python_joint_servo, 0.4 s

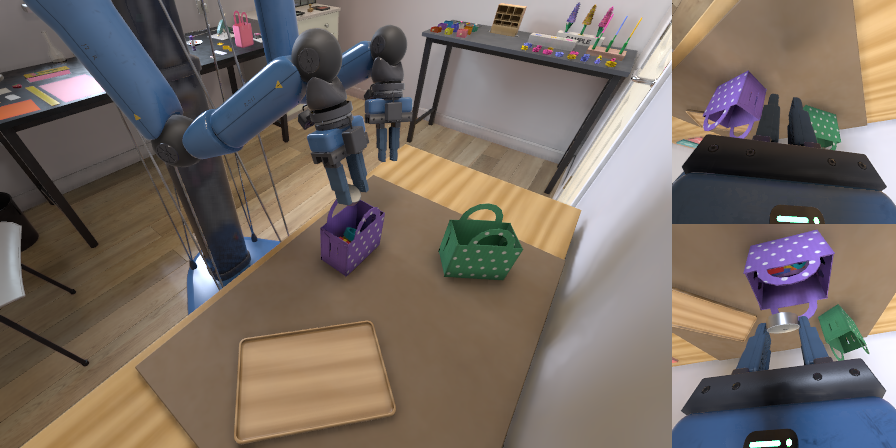R joints -31 15 113 -12 -109 26, 505 -10 195, 37 -1 -93, 2 100 0, 39. L joints 5 -1 126 18 -107 -38, 460 185 160, 31 -27 -91, 65 76 0, 16. Torso joints 715. Base. Camera 768 -385 552, -45 56 -69, 77 64 2
right.servo_j([-0.544, 0.255, 1.975, -0.210, -1.904, 0.459])
right.gripper.move(0.039)
left.servo_j([0.094, -0.020, 2.191, 0.312, -1.859, -0.671])
left.gripper.move(0.016)
torso.move(0.715)
base.move(0.000, 0.000, 0.000)

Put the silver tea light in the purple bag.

right.servo_j([-0.472, 0.314, 1.707, -0.053, -1.917, 0.465])
right.gripper.move(0.038)
left.servo_j([0.094, -0.021, 2.192, 0.311, -1.860, -0.670])
